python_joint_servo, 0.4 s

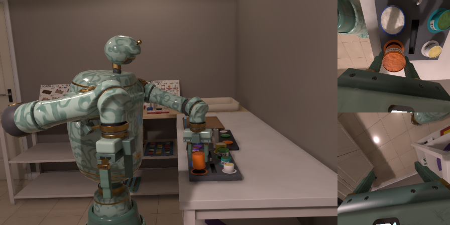R joints 97 98 -77 102 136 -125 48, 341 -563 192, 1 0 -100, -1 100 0, 110. L joints 79 -2 -75 82 114 -128 34, 450 -69 84, 1 0 -100, 100 -1 1, 52. Torso joints 308. Base. Camera 655 -1161 490, -28 94 -19, 96 28 -4
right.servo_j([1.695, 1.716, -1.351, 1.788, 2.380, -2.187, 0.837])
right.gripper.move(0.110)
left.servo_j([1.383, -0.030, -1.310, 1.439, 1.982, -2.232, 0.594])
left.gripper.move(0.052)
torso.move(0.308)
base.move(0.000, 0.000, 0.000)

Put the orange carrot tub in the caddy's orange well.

left.servo_j([1.337, -0.031, -1.316, 1.428, 1.917, -2.202, 0.560])
left.gripper.move(0.042)
